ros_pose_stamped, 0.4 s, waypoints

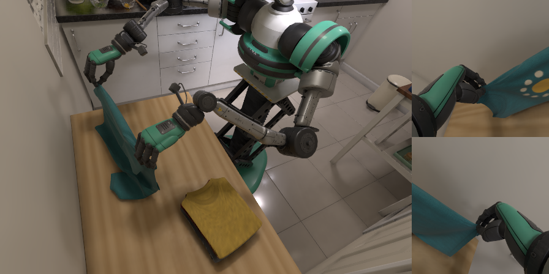R 671 -192 993, 37 5 -93, 93 6 37, 0, tips 15 46 121, 20 59 125, 4 57 124, -12 54 122, -28 56 109. L 659 184 993, 37 2 -93, -93 -4 -37, 0, tips 18 -47 122, 25 -59 127, 4 -53 125, -13 -48 122, -27 -50 109. Base. Camera 749 517 1485, -43 -49 -76, -82 56 11
right_pose: {position: {x: 0.6706, y: -0.1918, z: 0.9933}, orientation: {x: 0.671, y: 0.717, z: 0.148, w: 0.119}}
right_gripper: {position: 0.0000}
right_thumb: {thumb_x: 0.0152, thumb_y: 0.0462, thumb_z: 0.1210}
right_index: {index_x: 0.0203, index_y: 0.0586, index_z: 0.1248}
right_middle: {middle_x: 0.0039, middle_y: 0.0568, middle_z: 0.1243}
right_ring: {ring_x: -0.0125, ring_y: 0.0537, ring_z: 0.1215}
right_little: {little_x: -0.0279, little_y: 0.0558, little_z: 0.1094}
left_pose: {position: {x: 0.6588, y: 0.1843, z: 0.9925}, orientation: {x: -0.710, y: 0.678, z: -0.131, w: 0.139}}
left_gripper: {position: 0.0000}
left_thumb: {thumb_x: 0.0180, thumb_y: -0.0466, thumb_z: 0.1219}
left_index: {index_x: 0.0249, index_y: -0.0587, index_z: 0.1267}
left_middle: {middle_x: 0.0037, middle_y: -0.0534, middle_z: 0.1249}
left_ring: {ring_x: -0.0128, ring_y: -0.0482, ring_z: 0.1217}
left_little: {little_x: -0.0274, little_y: -0.0502, little_z: 0.1093}
base: {forward: 0.0000, left: 0.0000, turn_left: 0.000}

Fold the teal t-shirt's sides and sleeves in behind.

right_pose: {position: {x: 0.6415, y: -0.1926, z: 0.9683}, orientation: {x: 0.684, y: 0.710, z: 0.128, w: 0.106}}
right_thumb: {thumb_x: 0.0190, thumb_y: 0.0685, thumb_z: 0.1095}
right_index: {index_x: 0.0197, index_y: 0.0416, index_z: 0.1179}
right_middle: {middle_x: 0.0049, middle_y: 0.0508, middle_z: 0.1218}
right_ring: {ring_x: -0.0125, ring_y: 0.0539, ring_z: 0.1216}
left_pose: {position: {x: 0.6300, y: 0.1828, z: 0.9669}, orientation: {x: -0.711, y: 0.681, z: -0.120, w: 0.128}}
left_thumb: {thumb_x: 0.0196, thumb_y: -0.0709, thumb_z: 0.1087}
left_index: {index_x: 0.0199, index_y: -0.0363, index_z: 0.1173}
left_middle: {middle_x: 0.0044, middle_y: -0.0456, middle_z: 0.1207}
left_little: {little_x: -0.0273, little_y: -0.0502, little_z: 0.1093}
base: {forward: 0.0001, left: -0.0004, turn_left: 0.001}
